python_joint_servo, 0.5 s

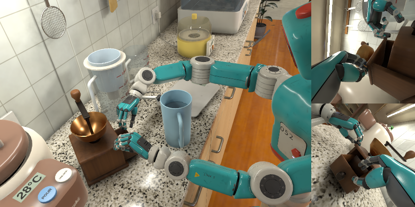R joints 98 55 -81 61 132 -45 -44, 504 -221 927, 32 38 -87, 74 47 48, 22, tips 10 15 82, 16 47 83, 4 47 83, -6 27 44, -14 25 39. L joints 77 -10 -51 41 7 5 12, 546 -132 948, 83 -43 -36, -9 53 -84, 0, tips 6 -31 79, 13 -41 83, 2 -37 83, -8 -32 80, -18 -33 72. Torso joints 234. Camera 560 312 1407, -22 -76 -61, -94 34 -9
right.servo_j([1.710, 0.957, -1.416, 1.062, 2.303, -0.794, -0.764])
right.gripper.move(0.022)
right.move_thumb(0.010, 0.015, 0.082)
right.move_index(0.016, 0.047, 0.083)
right.move_middle(0.004, 0.047, 0.083)
right.move_ring(-0.006, 0.027, 0.044)
right.move_little(-0.014, 0.025, 0.039)
left.servo_j([1.346, -0.174, -0.882, 0.719, 0.131, 0.094, 0.208])
left.gripper.move(0.000)
left.move_thumb(0.006, -0.031, 0.079)
left.move_index(0.013, -0.041, 0.083)
left.move_middle(0.002, -0.037, 0.083)
left.move_ring(-0.008, -0.032, 0.080)
left.move_little(-0.018, -0.033, 0.072)
torso.move(0.234)

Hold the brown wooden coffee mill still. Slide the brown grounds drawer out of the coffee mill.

right.servo_j([1.628, 0.921, -1.395, 0.978, 2.354, -0.759, -0.686])
right.move_thumb(0.009, 0.015, 0.082)
right.move_ring(-0.006, 0.027, 0.043)
left.servo_j([1.347, -0.181, -0.884, 0.705, 0.130, 0.100, 0.208])
left.move_thumb(0.011, -0.032, 0.079)
left.move_index(0.013, -0.036, 0.081)
left.move_middle(0.003, -0.032, 0.081)
left.move_little(-0.018, -0.034, 0.072)
